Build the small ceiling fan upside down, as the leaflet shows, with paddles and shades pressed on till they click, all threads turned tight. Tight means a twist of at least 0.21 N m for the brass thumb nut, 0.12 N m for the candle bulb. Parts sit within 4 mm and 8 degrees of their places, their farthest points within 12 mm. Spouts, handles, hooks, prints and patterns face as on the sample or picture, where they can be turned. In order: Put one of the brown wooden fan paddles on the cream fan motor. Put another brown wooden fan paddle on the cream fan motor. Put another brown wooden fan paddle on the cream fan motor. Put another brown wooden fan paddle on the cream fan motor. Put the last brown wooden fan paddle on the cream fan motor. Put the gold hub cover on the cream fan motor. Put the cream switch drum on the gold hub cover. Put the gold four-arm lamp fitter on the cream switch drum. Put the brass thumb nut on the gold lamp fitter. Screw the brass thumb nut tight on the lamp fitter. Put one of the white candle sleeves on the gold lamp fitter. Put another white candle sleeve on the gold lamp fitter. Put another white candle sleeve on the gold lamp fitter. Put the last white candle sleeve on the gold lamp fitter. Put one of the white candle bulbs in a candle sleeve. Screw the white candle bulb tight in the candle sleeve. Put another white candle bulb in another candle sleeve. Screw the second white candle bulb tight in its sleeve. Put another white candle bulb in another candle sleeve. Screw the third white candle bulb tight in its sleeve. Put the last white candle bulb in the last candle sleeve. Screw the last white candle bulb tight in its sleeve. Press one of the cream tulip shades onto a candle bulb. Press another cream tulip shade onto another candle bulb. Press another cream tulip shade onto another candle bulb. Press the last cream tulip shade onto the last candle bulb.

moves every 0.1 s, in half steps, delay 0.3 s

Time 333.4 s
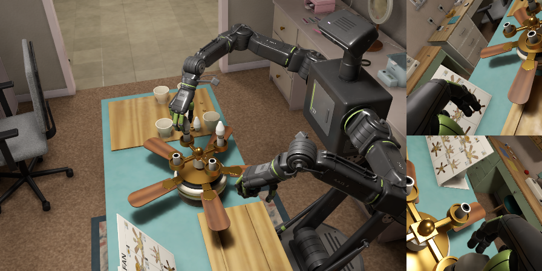C539 R475736561500600500454500411042t515518624i523575625m506575625r490541565l479539560e528689641 L530713447500600501592500461049t515485624i524422625m506421626r491460566l478461560e616695419

hold
hold
R496504502502500500500
hold
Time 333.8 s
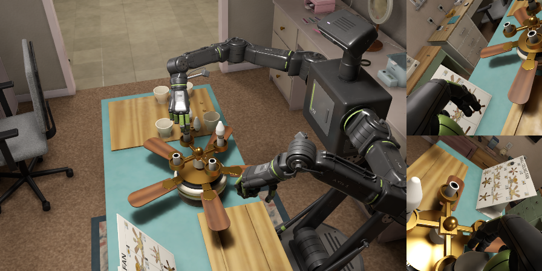C539 R475736561501600499504499400042t515518624i523575625m506575625r490541565l479539560e523700633 L530714447500600501592500461049t515485624i524422625m506421626r491460566l478461560e616695419

R494504499500500500500t500505500i500496500m500495500
R494502499500502502500i500495500
R496502500500506502500t500505500i500495500m500495500
R496502502500506500500t500501500i500495500m500495500
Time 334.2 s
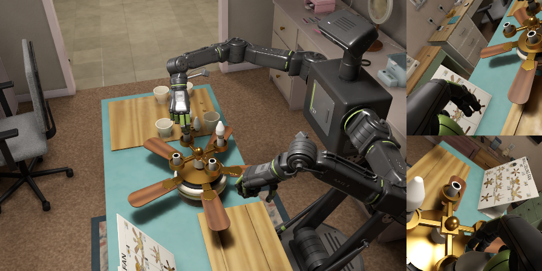C539 R475736561501600500504500400042t515518624i523575625m506575625r490541565l479539560e523700633 L530713447500600501592500461049t515485624i524422625m506421626r491460566l478461560e616695419

R496504502500504500500t500499500i500495500m500495500
Ri500495500m500495500
R494504501500502500500i500495500m500495500
R494502501500504500500t501505499i500499499m500498499
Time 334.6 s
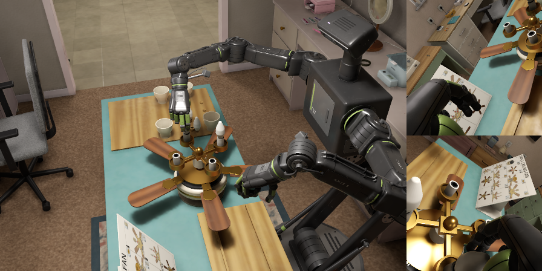C539 R475736561500600500501500400030t514522624i524567625m506567625r490541565l479539560e523700634 L530714447500600501592500461049t515485624i524422625m506421626r491460566l478461560e616695419

R496504504500506500500t502513498i499496499m500496498r500500498l500501498
R496504504500514500500t502521495i499492497m500492496r500500497l501500497
R496502502500524500500t502521495i499490497m500490496l501500497
R494502499500548498500t502521495i498488497m500489496r500500497l501500497e523472543
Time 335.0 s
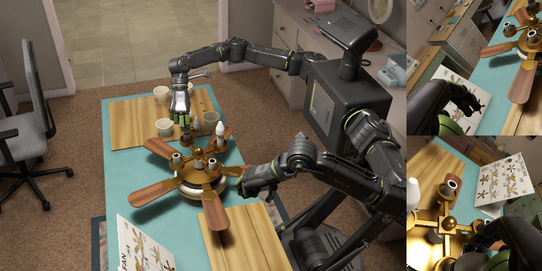C539 R475736561499600500499500400029t514522624i524566625m506565625r490541565l479539560e524699634 L530714447500600501592500461049t515485624i524422625m506421626r491460566l478461560e616695419

R494502501500574498500r500500497
R496504502500584500500i498489497l500500498e530450542
R496504502500584500500r500501497l500500498
R496504502500584500500
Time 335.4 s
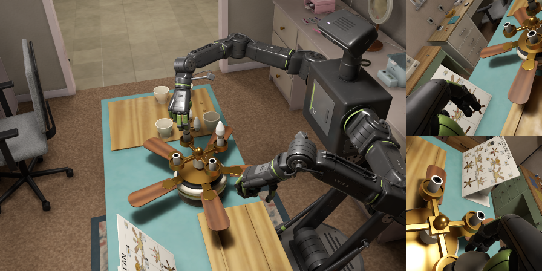C539 R475736561500600500464500407026t514524624i524565625m506565625r490541561l479539555e527695640 L530713447500600501592500461049t515485624i524422625m506421626r491460566l478461560e616695419

R494504499500586500500r500501497l500501498e511450495
R494504501500588500500
R496504502500592498500e496454461
R496504502500600498500t503521494r499501499l500501499
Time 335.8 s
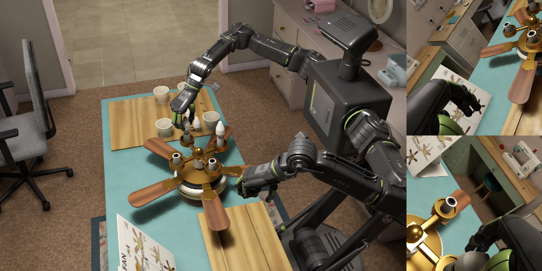C539 R475736561500600500416500446026t514524624i524565625m506565625r490541558l479539553e529686641 L530713447500600501592500461049t515485624i524422625m506421626r491460566l478461560e616695419

R496504502500608500500
R496504502500610500500e486470414
R496504502500610500500
R496504500500610500500
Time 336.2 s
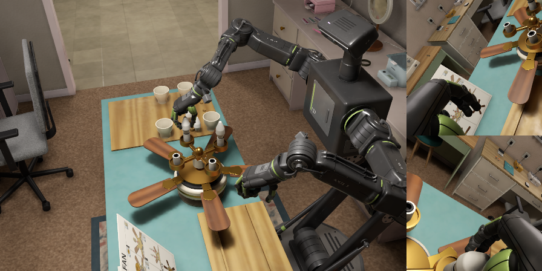C539 R475737562500600500401500516026t514524624i524565625m506565625r490542556l478541552e526679628 L530714447500600501592500461049t515485624i524422625m506421626r491460566l478461560e616695419

R494504499500610498500e490508412
R494504499500610498500
R496504500500610498500e497518417
R496504500500606498500e505514422
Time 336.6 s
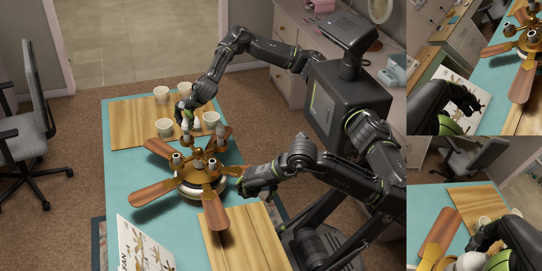C539 R475737562499600499436500577026t514524624i524565625m506565625r489542556l478541552e523678612 L531714447500600501592500461049t515485624i524422625m506421626r491460566l478461560e616695419

R494504499500592500500e510506431
R492504497498554500500t505522494r500501499l500501499
hold
hold
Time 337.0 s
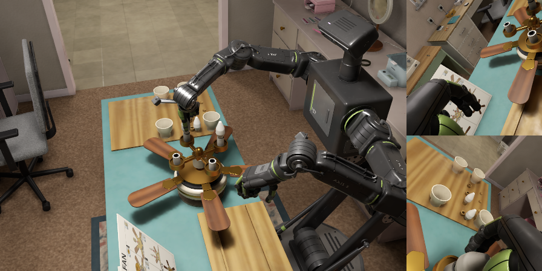C539 R475737562499600500509500600026t513524624i524564625m506565625r489542556l478541552e522683592 L530714447500600501592500461049t515485624i524422625m506421626r491460566l478461560e616695419

hold
R492504499498496498500t504514497i499493498m500493498
R492504499498492498500t501503500i500498500m500498500
R492504499498488498500t500499500i500502500m500502500
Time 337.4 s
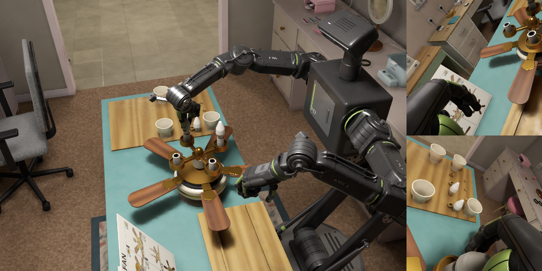C539 R475737562499600500524500597026t513524624i524565625m506565625r490543556l478542551e523685586 L530713447500600501592500461049t515485624i524422625m506421626r491460566l478461560e616695419

R492504499498476498500t499497500i500503500m500504500
R492504499498444498500t500494500i500508500m500508500r500499501l500499501e506450553
R494504499498410500500t501494500i500509500m500509500r500498504l501498504e507436577
R496504500498394500500t501498500i500506500m500506500l501499503
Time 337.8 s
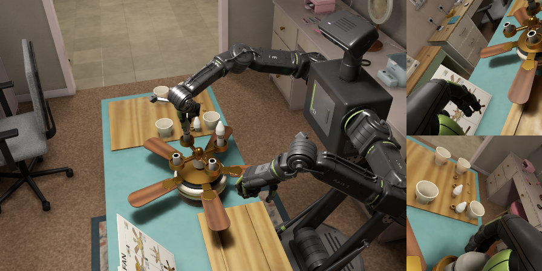C539 R475737562499600500517500599029t514522625i524566626m506566626r490543556l478542551e523684587 L530714447500600501592500461049t515485624i524422625m506421626r491460566l478461560e616695419

R498504498498392498500r500499506l501499505e515450596
R498504498500392498500t501502500
R496504498500392500500m500499500r500500502l500500503
R496504498500392500500r500500502l500500502e522490607
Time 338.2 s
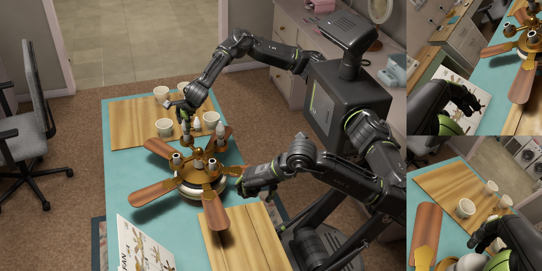C539 R474737562499600499452500588043t514517625i524575626m506575626r490541559l478540554e524675600 L530714447500600501592500461049t515485624i524422625m506421626r491460566l478461560e616695419

R498504500500392498500r500500502
R498504500500394498500r500500502e525514601
R498504500498396498500r500500502l501500501
R498504500498404500500
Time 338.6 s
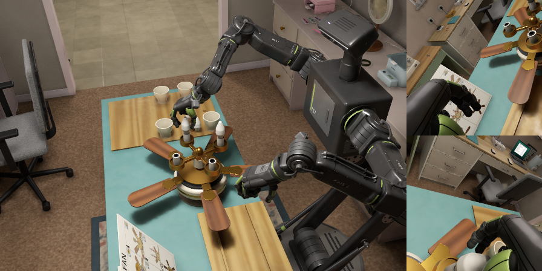C539 R475737561500600500403500525041t515519625i524575626m506575626r490541563l478540558e527672620 L530714447500600501592500461049t515485624i524422625m506421626r491460566l478461560e616695419

R496504500498414500500r500499501e516528556
R494504499498420498500l500499501
R494504499500422498500
R496504502500422500500e494560521
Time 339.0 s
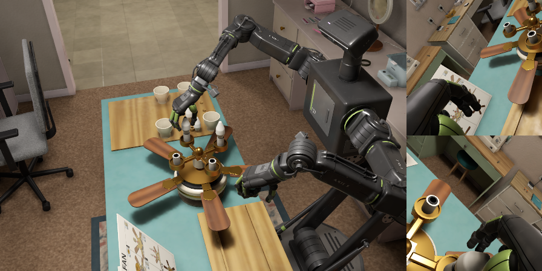C539 R475737561500600500416500446041t515519625i524575626m506575626r490541566l479540559e530680639 L530714447500600501592500461049t515485624i524422625m506421626r491460566l478461560e616695419

R496504502500420500500
R496506504500414500500
R496504502500408500500
R496504500500402500500
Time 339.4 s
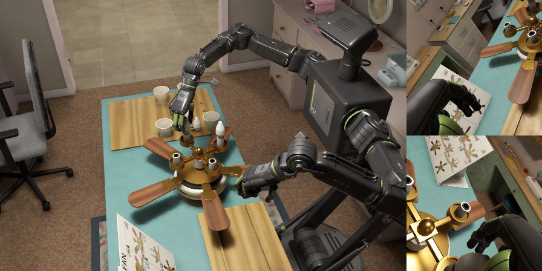C539 R475737561500600500459500409041t515519625i524575626m506574626r490540566l478539560e527692641 L530714447500600501592500461049t515485624i524422625m506421626r491460566l478461560e616695419

R496502500500396500500
R494502499500394502500e471500400
R490504499500400502500
R490502501502434500500
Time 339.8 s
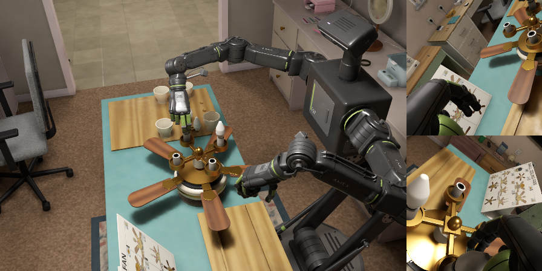C539 R475737561500600500521500402041t515519625i524575626m506574626r490540566l478539560e523698631 L530713447500600501592500461049t515485624i524422625m506421626r491460566l478461560e616695419

R492504501502474500500
hold
R489502505502500500500
hold
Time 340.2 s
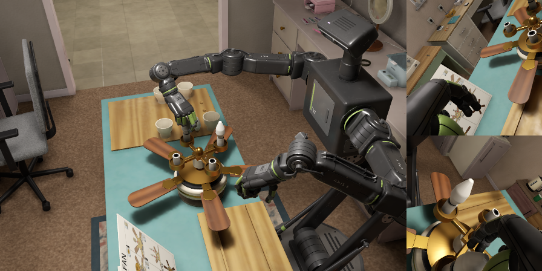C539 R475737561499600499572500430041t515519625i524575626m506574626r490540566l478539560e518699606 L530714446500600501592500461049t515485624i524422625m506421626r491460566l478461560e616695419

hold
R488504497502504500500t500505500i500494500m500494500
R488504499502508500500t500506500
R490502501i500494500m500494500
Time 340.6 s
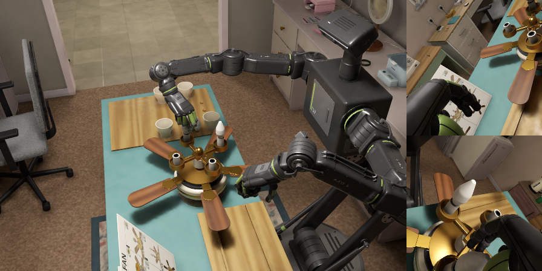C539 R475737561499600500572500431041t515519625i524575626m506574626r490540566l478539560e518698606 L530714447500600501592500461049t515485624i524422625m506421626r491460566l478461560e616695419

R492502501500504500500t500500499i500494500m500494500
Ri500494500m500494500
R490504501500504498500i500496500m500494500
R490504501t501507499i499497499m500497498l501500499
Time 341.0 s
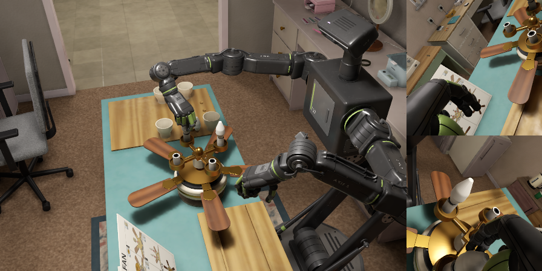C539 R475737561499600501569501428030t515523625i524568626m506568626r490540566l478539560e518698607 L530714447500600501592500461049t515485624i524422625m506421626r491460566l478461560e616695419

R490504501500506500500t502517497i498493498m500494497r500501498l501501498
R492504503500514500500t502525494i498490496m499491495r500500497l501500497
R492502501500528500500t502525493i498488496m499490495r500500497l501500497
R494504501500560500500t503525493i498487496m499488495r500500497l501500497e518492609
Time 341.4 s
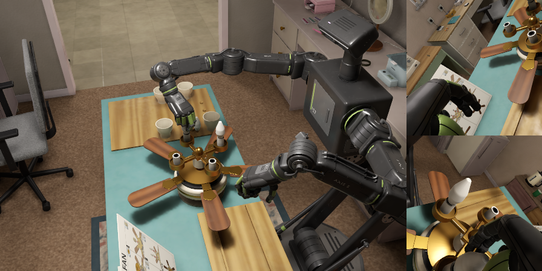C539 R475737561500600501567501426028t515522624i524565626m506564626r490540566l479539559e518699607 L531714447500600501592500461049t515485624i524422625m506421626r491460566l478461560e616695419

R494504501498592500500r500500497
R496504502498604500500r500500497l500500498
R494504501498604500500r500500497l500500498e542470607
R494504499498596500500e541454581
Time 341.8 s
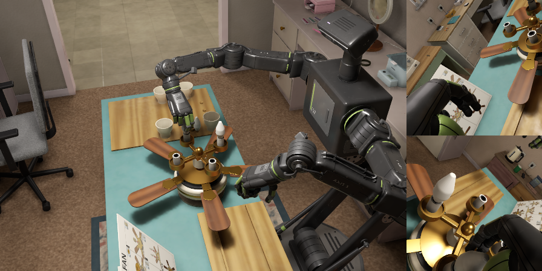C539 R475737561500600502539502408025t514524624i524565625m506564625r490540562l479539556e519698619 L530714447500600501592500461049t515485624i524422625m506421626r491460566l478461560e616695419

R496504500498590500500r500501497l500501498
R496504500498584500500e532446538
R496504500498580500500
R496504500500578500500r500501499l500501499
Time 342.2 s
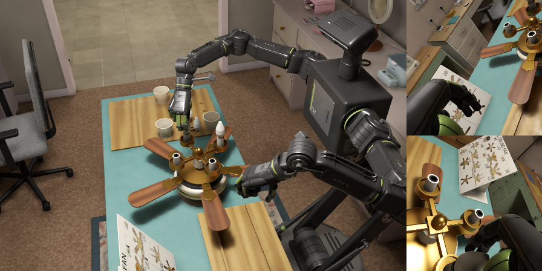C539 R475737561500600501466501406025t514524624i524565625m505564625r490540559l479539553e526693638 L530713447500600501592500461049t515485624i524422625m506421626r491460566l478461560e616695419

R496504500500580500500
R496504500500586500500e498478482
R496504500500586500500r499501499l500501499
R494504499502580500500
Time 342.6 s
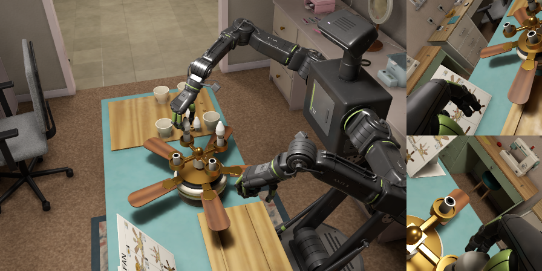C539 R475737561500600499419500441025t513525624i524565625m505564625r490541557l478541552e530684641 L530714447500600501592500461049t515485624i524422625m506421626r491460566l478461560e616695419

R494504499502574498500
R496504502502570498500t509524493r500501500
R496504502502568500500
R496502502502568500500t513524493m500486494
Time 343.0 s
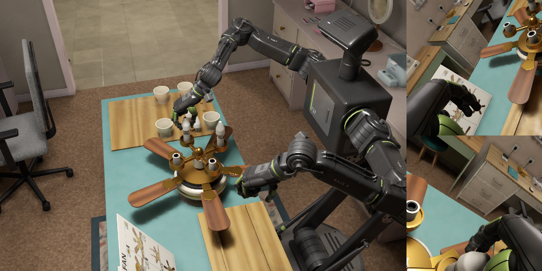C539 R475737561500600498400500504025t509525624i524564625m506565626r490542556l478542551e527679631 L530714447500600501592500461049t515485624i524422625m506421626r491460566l478461560e616695419

R496502502500564500500e494484447
R496502500500542498500
Rt517524493m499487495
hold
